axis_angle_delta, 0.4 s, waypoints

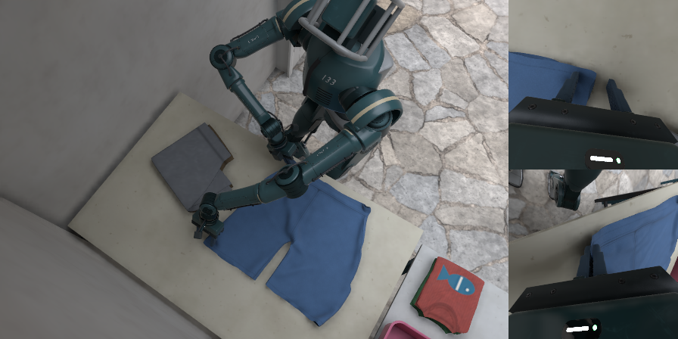R 253 107 38, -20 44 -87, -45 75 49, 3. L 669 223 17, 32 24 -92, 50 -86 -5, 52. Base. Camera 604 630 1498, -13 -36 -92, -90 43 -4

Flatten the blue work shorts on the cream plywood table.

right position: 0.0 0.0 0.0; rotation: -0.54 -0.23 0.81 0.1; gripper: 0.0
left position: 0.0 0.0 -0.2; rotation: 0.38 0.92 -0.10 0.4; gripper: 3.7
base: 0.0 0.0 0.0
